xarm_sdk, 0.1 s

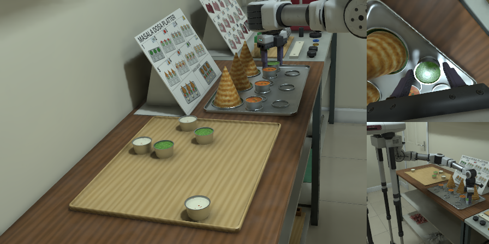R 577 -552 33, 0 0 -100, -61 -79 0, 66. Base. Camera 267 1252 631, 33 -85 -41, -94 -32 -10
arm.set_servo_cartesian([576.6, -551.6, 32.6, -179.7, -0.1, -37.7])
arm.set_gripper_position(509)
base.move(0.0, 0.0, 0.0)

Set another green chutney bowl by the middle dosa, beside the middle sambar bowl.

arm.set_servo_cartesian([576.5, -547.6, 57.6, -179.7, -0.1, -37.6])
base.move(-0.1, 0.1, 0.0)
